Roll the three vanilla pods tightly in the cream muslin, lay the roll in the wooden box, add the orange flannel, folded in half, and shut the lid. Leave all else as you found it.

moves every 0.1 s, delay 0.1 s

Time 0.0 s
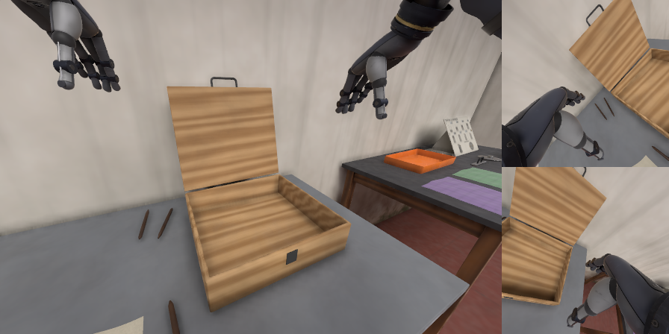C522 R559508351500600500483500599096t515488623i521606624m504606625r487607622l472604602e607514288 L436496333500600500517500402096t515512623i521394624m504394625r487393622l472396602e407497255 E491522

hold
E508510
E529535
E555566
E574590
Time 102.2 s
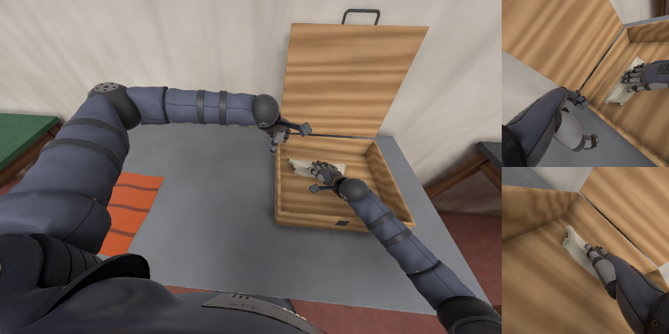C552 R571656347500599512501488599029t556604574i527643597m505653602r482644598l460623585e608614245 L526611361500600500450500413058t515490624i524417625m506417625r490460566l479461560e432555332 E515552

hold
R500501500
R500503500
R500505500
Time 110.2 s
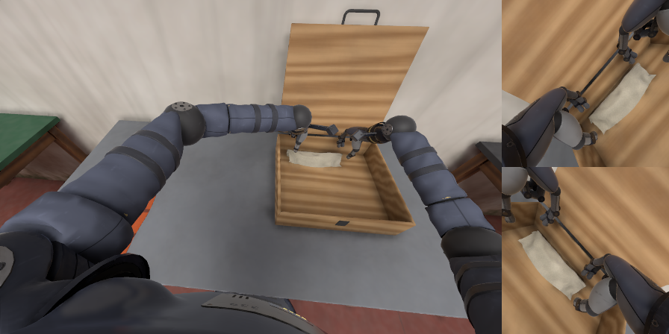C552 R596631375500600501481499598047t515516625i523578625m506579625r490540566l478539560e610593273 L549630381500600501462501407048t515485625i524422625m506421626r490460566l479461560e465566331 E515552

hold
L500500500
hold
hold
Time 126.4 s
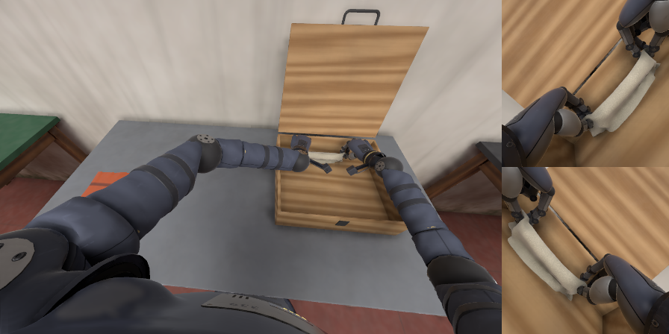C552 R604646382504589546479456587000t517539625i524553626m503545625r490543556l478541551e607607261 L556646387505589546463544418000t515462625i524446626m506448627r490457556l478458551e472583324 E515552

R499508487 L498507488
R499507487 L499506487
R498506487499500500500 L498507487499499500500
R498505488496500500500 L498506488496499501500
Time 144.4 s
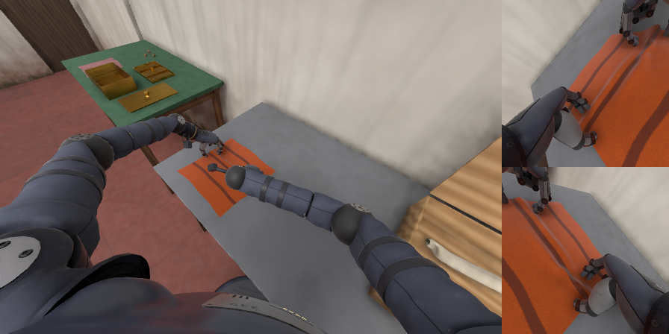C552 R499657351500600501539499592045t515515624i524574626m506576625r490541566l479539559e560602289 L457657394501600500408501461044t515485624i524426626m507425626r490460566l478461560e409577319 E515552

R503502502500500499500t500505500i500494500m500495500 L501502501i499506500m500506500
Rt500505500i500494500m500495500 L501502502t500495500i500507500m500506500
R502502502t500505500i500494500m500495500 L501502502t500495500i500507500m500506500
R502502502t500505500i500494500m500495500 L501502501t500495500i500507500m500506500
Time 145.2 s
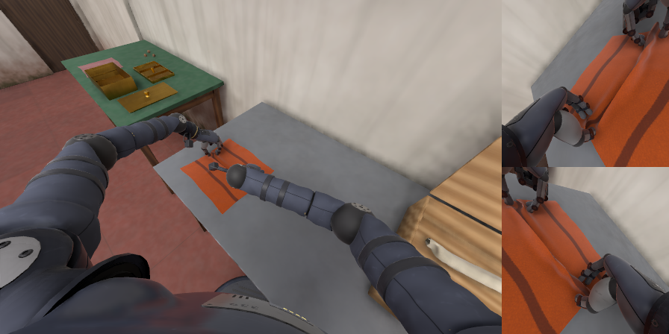C552 R500657352500600501539499592022t515524625i524560626m506563626r490541566l479539559e561602289 L458657395501600500408501461021t515476625i524440626m507440625r490460566l478461560e411578320 E515552

R502503501t500506500i500492499m500494500 Lt500494500i499506500m500506500
R502503502t500506500i500492499m500494500 L502502501t500494500i499505500m500506500
R503502502t500507500i500494499m500494500 L502502501t500494500i500505500m500505500
Rt500507500i500495499m500494500 L501502502t500493500i500506499m500506500
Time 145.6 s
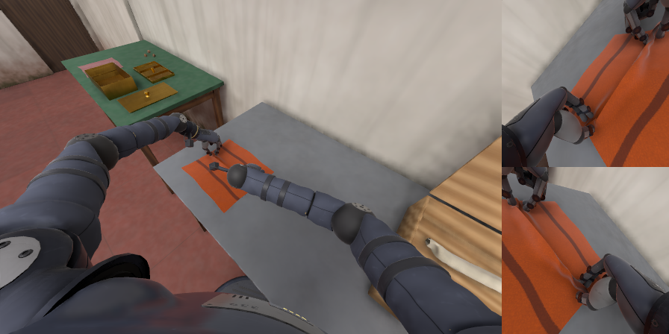C552 R500657353500600501539499592009t515530625i524551626m506556626r490541566l479539559e561602289 L459657395501600500408501461009t515471625i524447626m507447626r490460566l478461560e411578320 E515552

R502503502t500507499m500494499 L501502502t500493500m500505500
R502502502t500508499m500494499 L501501501t500492500
R502496501t500507498i499497499m500498499e504493505 L500496501t500493498m499503498
R502489501t501514496i498495498m499495497r500500498l500500498e507487509 L500490501t501485496i498506498m499507497r500500498l501500498
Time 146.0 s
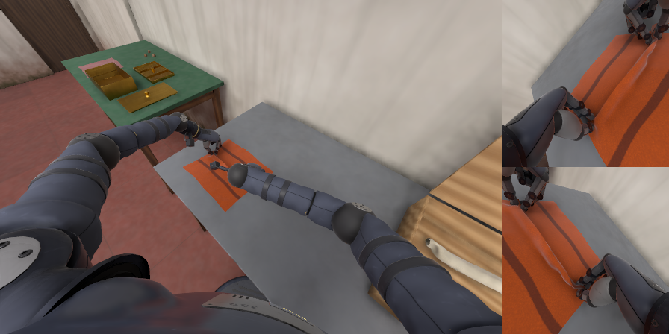C552 R501657353500600501539499592000t515533625i525548625m506550626r490541566l479539559e561602289 L459656396501600500408501461001t515468626i524451625m507451626r490460566l478461560e412578321 E515552

R501481501t501521493i496492497m499492496r500500497e506487509 L501482501t501479493i497509496m498509495r500500497
R500476499t502522492i496491496m499491495l501500497e505489507 L500475500t502477492i496510496m498510495l501500497
R500474499r500500497e504489506 L500473499r500500497
R500475500r500500497l501501498e504485508 L500475499r500500497l501500497
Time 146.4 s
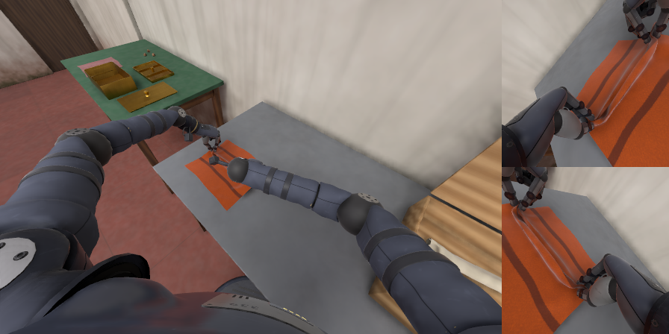C552 R501649353501600501539499592000t515535625i524549625m506549625r490541564l479539557e564596292 L459649395501600500408501461000t515464625i525453625m504453626r490460564l479461558e409573320 E515552

R500478500l500500498e505481510 L500478500r500500497
R500482501r500500497l500500498e504484508 L500482500r500500497l500500498
R500489500l500500498e502493503 L501489500r500500497l500500498
Rr500501497l500501498 L500496500l500500498
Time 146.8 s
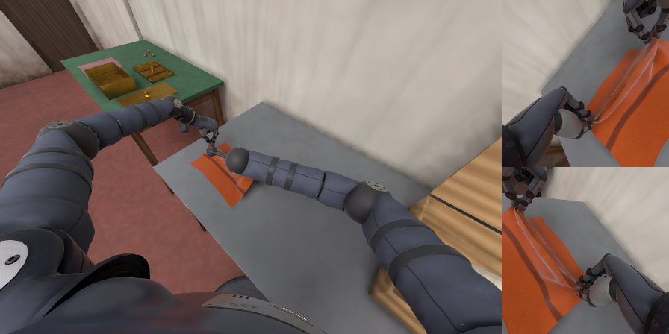C552 R501639353501600501539499592000t515535625i524549625m506549625r490540561l479540555e565589296 L459639395501600500408501461000t515463625i524452625m503454625r490460561l479461555e405568319 E515552

Rl500501498 Lr500499497l500499498
Rr500501497l500501498 Ll500499498
hold
Rr499501498l500501499 Lr500499499l500499499
Rl500501499
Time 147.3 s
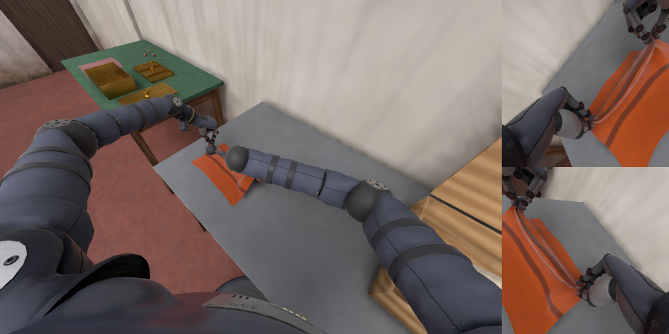C552 R501638353501600501539499592000t515535625i525549625m506549625r490541557l478541552e565589296 L459638395501600500408501461000t515463625i524452625m503454625r490459557l479460552e405568319 E515552

R500494500r499502499 L500493500r499498499l500499499
R500482500e504486506 L500481500
R501468500e506473511 L500467500
R502458499e507462514 L502456498
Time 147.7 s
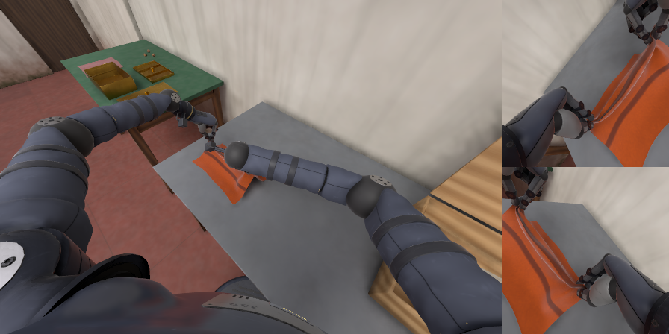C552 R501633353501600501539499592000t515535625i525549625m506549625r489543556l478542551e566586297 L459633395501600500408501461000t515463625i524452625m503454625r490457556l478458551e404566319 E515552

R506454497500499500500e512459512 L506453495500499500500
R515457493499497500500e522462507 L514457488500497500500
R526465489499496500500e533472500 L523465480500495500500
R537475485500495500500 L532475473500494500500
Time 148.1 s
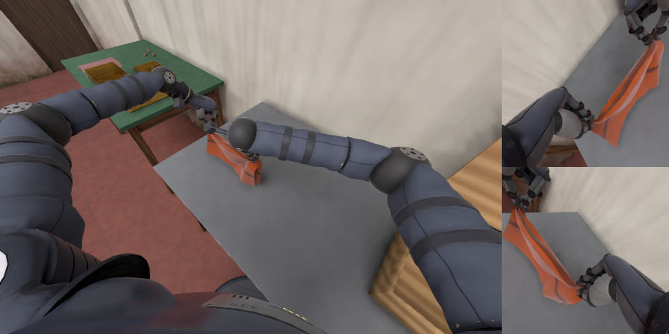C552 R506614351501600501536499593000t515535625i525549625m506549625r489543556l478542551e573570302 L463613392501600501409501458000t515463625i524452625m503454625r490457556l478458551e400557317 E515552

R542482483500493500500 L536482470500493500500
R544486482499493500500 L538486469499492500500
R543488482499493500500e548493478 L537487469499492500500e503484501
R543489482499493500500e547492474 L537489468500493500500e506484503
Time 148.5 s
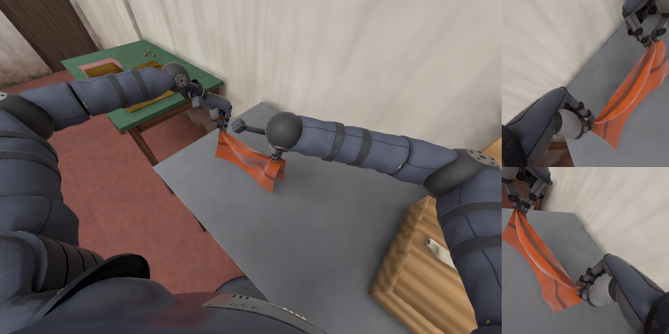C552 R524606343500600501527499596000t515535625i525549625m506549625r489543556l478542551e592565297 L479605379501600501415501448000t515463625i524452625m503454625r490457556l478458551e397551315 E515552

R544490482499493500500e546493470 L537490468500493500500e509488506
R544492482500493500500 L538492468499492500500e513491509
R545494482500493500500e542501461 L538493468499492499500e517491511
R545494482499493500500 L539494468500493499500
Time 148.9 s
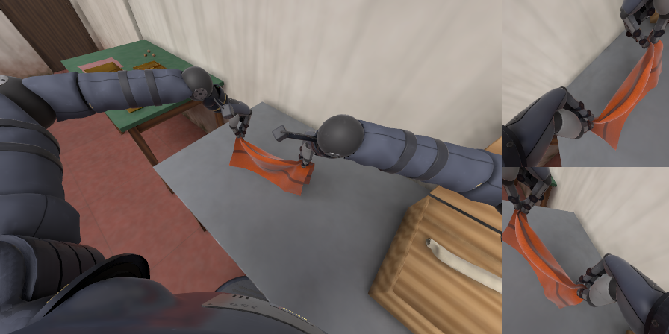C552 R544602335500600501516499599000t515535625i525549625m506549625r489543556l478542551e613562283 L496602365500600501421501439000t515463625i524452625m503454625r490457556l478458551e402545318 E515552

R544494482499492500500 L538494468500493500500
R544494482500492500500 L538494468499492500500
R545495482500493500500 L538495468499492500500
R545495482500493500500 L538496468500492500500e538490515
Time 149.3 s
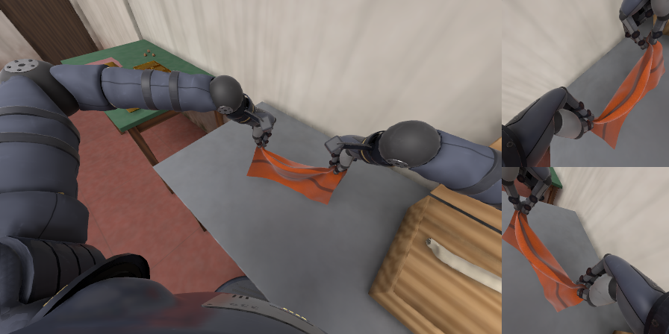C552 R562599328500600501506499600000t515535625i525549625m506549625r489543556l478542551e630561262 L511599352501600501427501431000t515463625i524452625m503454625r490457556l478458551e413542324 E515552

R545495482500493500500 L538496468500493500500
R545496481500493500500 L538495467500493500500
R544495481500492500500 L538496467500493500500
R545495482499492500500 L539496467500493500500e553492506
